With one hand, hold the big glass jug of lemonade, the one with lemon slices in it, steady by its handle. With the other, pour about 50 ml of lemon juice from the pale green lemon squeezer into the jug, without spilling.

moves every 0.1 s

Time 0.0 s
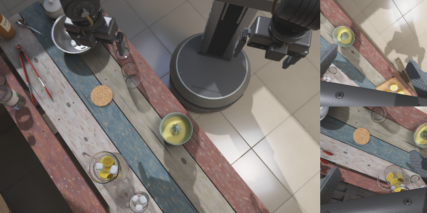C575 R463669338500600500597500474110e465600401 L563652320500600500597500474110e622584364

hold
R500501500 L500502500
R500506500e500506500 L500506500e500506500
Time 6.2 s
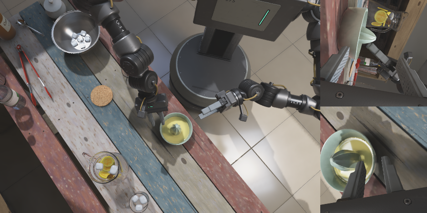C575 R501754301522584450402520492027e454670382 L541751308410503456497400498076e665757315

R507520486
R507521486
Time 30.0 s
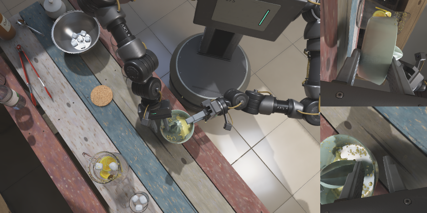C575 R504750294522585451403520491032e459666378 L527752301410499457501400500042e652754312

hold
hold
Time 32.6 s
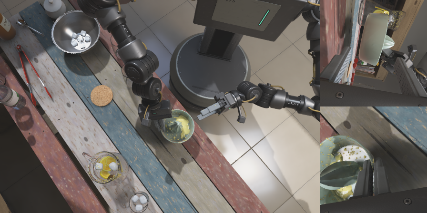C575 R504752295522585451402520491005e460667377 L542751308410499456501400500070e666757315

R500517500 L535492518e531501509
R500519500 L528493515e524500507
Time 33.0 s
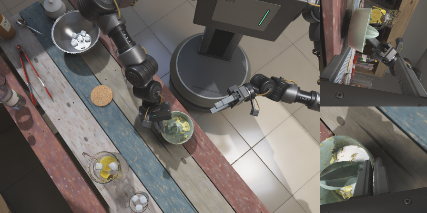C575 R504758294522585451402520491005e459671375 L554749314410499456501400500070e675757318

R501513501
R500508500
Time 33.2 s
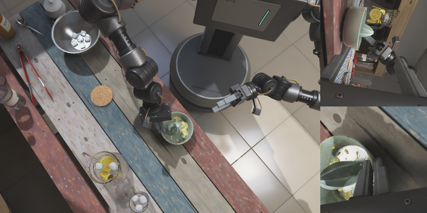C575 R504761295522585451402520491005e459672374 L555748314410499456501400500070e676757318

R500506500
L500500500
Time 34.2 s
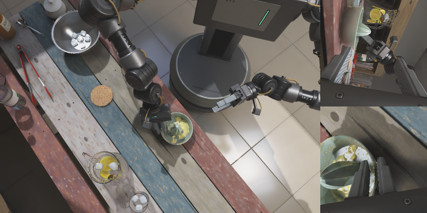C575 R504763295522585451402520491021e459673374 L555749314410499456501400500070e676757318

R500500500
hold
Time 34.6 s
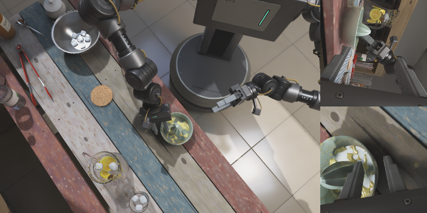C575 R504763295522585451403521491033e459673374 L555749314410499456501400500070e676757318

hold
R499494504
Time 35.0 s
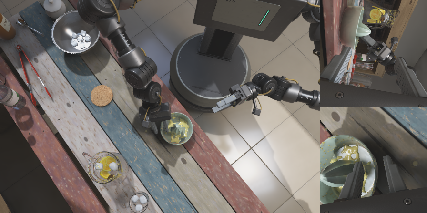C575 R504761296522585451403520491033e458672375 L555749314410499456501400500070e676757318

R492466521
R490460526
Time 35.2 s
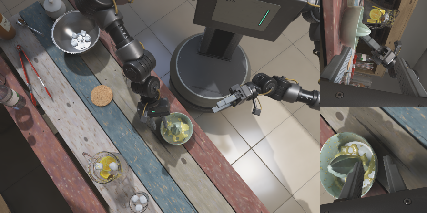C575 R503755299522584451403521491033e456668380 L555749314410499457501400500070e676757318

R490458529
R492459529500500500500e489481538
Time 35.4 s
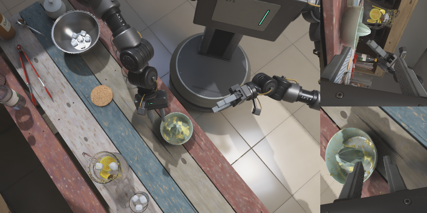C575 R501747304522584451403520491033e455664387 L555748314410499457501400500070e676757318

R494462528e490485536
R495470522
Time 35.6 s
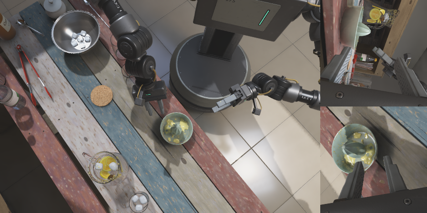C575 R500740310522584451403521491033e453661394 L555748314410499457501400500070e676757318

R496478516
R498488509
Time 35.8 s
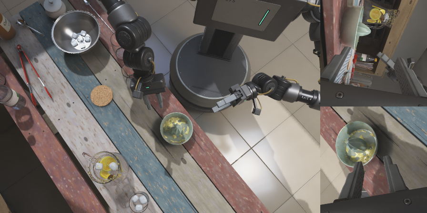C575 R499735313522584451403521491033e452659399 L555748314410499457501400500070e676757318

R500495504
hold
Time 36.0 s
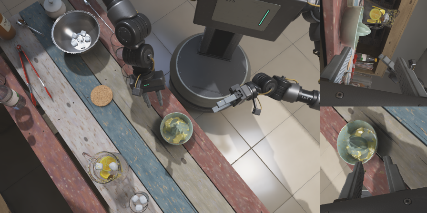C575 R499734314522584451403520491033e452658400 L555748314410499456501400500070e676757318

hold
hold
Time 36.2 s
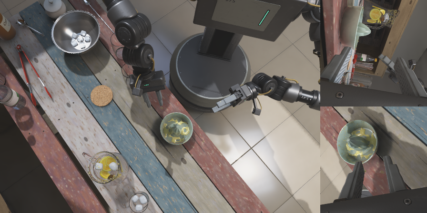C575 R499734314522584451403521491033e452658400 L555748314410499456501400500070e676757318

hold
hold
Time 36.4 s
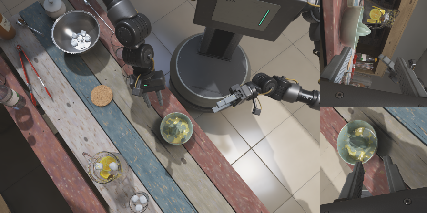C575 R499734314522584451403521491033e452658400 L555748314410499456501400500070e676757318

hold
hold
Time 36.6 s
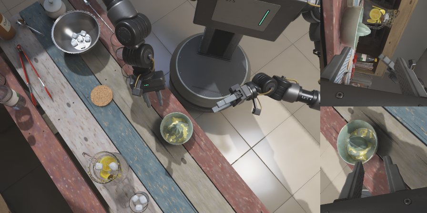C575 R499734314522584451403521491033e452658400 L555748314410499456501400500070e676757318

hold
hold
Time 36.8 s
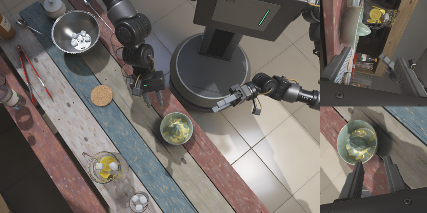C575 R499734314522584451403521491033e452658400 L555748314410499456501400500070e676757318

hold
hold
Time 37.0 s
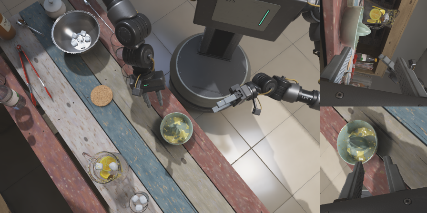C575 R499734314522584451403521491033e452658400 L555748314410499456501400500070e676757318

hold
hold
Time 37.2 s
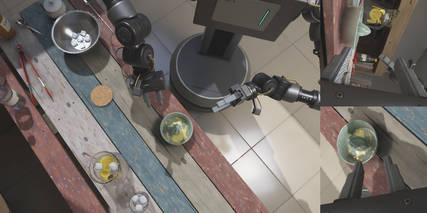C575 R499734314522584451403521491033e452658400 L555748314410499456501400500070e676757318

hold
hold
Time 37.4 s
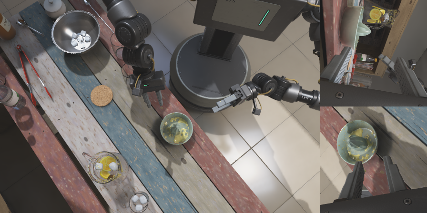C575 R499734314522584451403521491033e452658400 L555748314410499456501400500070e676757318

hold
hold
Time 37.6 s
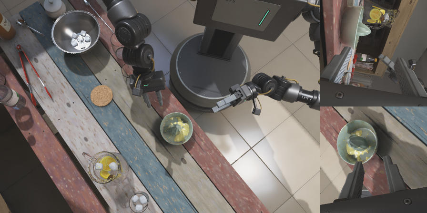C575 R499734314522584451403521491033e452658400 L555748314410499456501400500070e676757318

done
